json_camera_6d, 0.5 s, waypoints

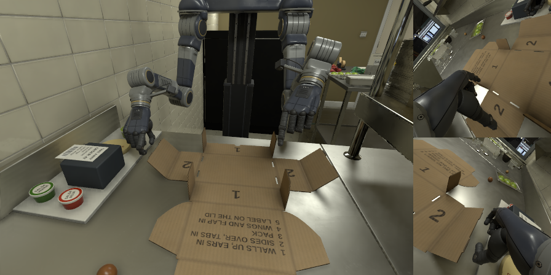R -188 41 690, 11 88 45, -9 46 -88, 30, tips 16 16 107, 16 78 108, 6 44 74, -10 40 66, -22 39 60. L 232 -9 596, 1 89 46, 63 -36 68, 72, tips 15 12 123, 16 -105 123, 6 -44 75, -10 -40 66, -22 -39 59. Base. Camera 404, 0 -89 -46
{"right": {"position": [-0.188, 0.041, 0.690], "rotation": [0.990, -0.054, -0.130, -0.090, 0.463, -0.882], "gripper": 0.030, "thumb": [0.016, 0.016, 0.107], "index": [0.016, 0.078, 0.108], "middle": [0.006, 0.044, 0.074], "ring": [-0.010, 0.040, 0.066], "little": [-0.022, 0.039, 0.060]}, "left": {"position": [0.232, -0.009, 0.596], "rotation": [-0.773, -0.285, 0.566, 0.634, -0.364, 0.682], "gripper": 0.072, "thumb": [0.015, 0.012, 0.123], "index": [0.016, -0.105, 0.123], "middle": [0.006, -0.044, 0.075], "ring": [-0.010, -0.040, 0.066], "little": [-0.022, -0.039, 0.059]}, "base": [0.000, 0.000, 0.000]}

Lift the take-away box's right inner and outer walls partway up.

{"right": {"position": [-0.188, 0.041, 0.690], "rotation": [0.990, -0.060, -0.125, -0.084, 0.462, -0.883], "gripper": 0.030, "thumb": [0.015, 0.016, 0.107], "index": [0.016, 0.078, 0.108], "middle": [0.006, 0.044, 0.074], "ring": [-0.010, 0.040, 0.066], "little": [-0.021, 0.039, 0.060]}, "left": {"position": [0.125, 0.027, 0.626], "rotation": [-0.131, -0.461, 0.878, 0.991, -0.067, 0.113], "gripper": 0.072, "thumb": [0.015, 0.013, 0.123], "index": [0.016, -0.106, 0.124], "middle": [0.006, -0.044, 0.075], "ring": [-0.010, -0.040, 0.066], "little": [-0.021, -0.039, 0.059]}, "base": [0.000, 0.000, 0.000]}
